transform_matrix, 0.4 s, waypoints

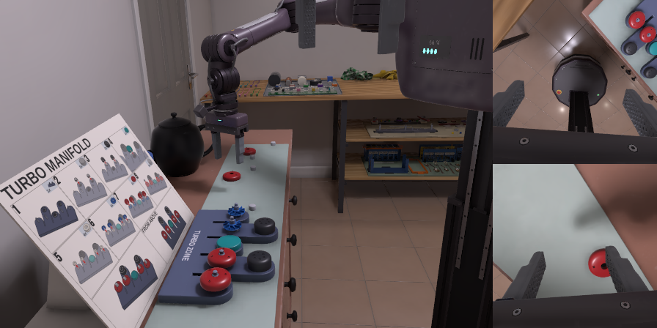R 328 -488 99, 0 0 -100, 32 -95 0, 66. L 505 86 436, 0 0 -100, 0 -100 0, 110. Camera 861 425 475, -51 -79 -35, -83 56 -5
right matrix: 0.948 0.318 0.003 0.328 0.318 -0.948 0.004 -0.488 0.004 -0.003 -1.000 0.099; gripper: 0.066
left matrix: 1.000 0.000 -0.002 0.505 0.000 -1.000 0.001 0.086 -0.002 -0.001 -1.000 0.436; gripper: 0.110

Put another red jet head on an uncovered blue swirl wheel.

right matrix: 0.943 0.333 0.001 0.288 0.333 -0.943 -0.002 -0.548 0.000 0.002 -1.000 0.066
left matrix: 1.000 0.001 -0.002 0.505 0.001 -1.000 0.001 0.086 -0.002 -0.001 -1.000 0.436
